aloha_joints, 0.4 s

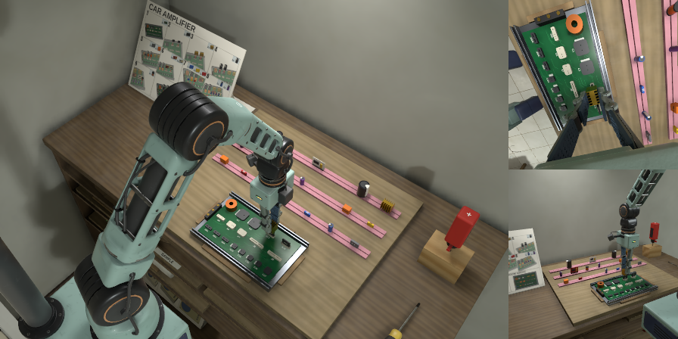R joints 18 28 15 118 -12 36 -85, 452 -40 95, 0 0 -100, 100 -1 0, 21. Torso joints 381. Base. Camera -132 -469 1170, 49 41 -77, 63 -77 0
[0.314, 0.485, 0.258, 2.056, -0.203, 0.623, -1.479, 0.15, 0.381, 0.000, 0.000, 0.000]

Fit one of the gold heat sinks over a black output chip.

[0.311, 0.494, 0.254, 2.056, -0.207, 0.613, -1.475, 0.08, 0.381, 0.000, 0.000, 0.000]
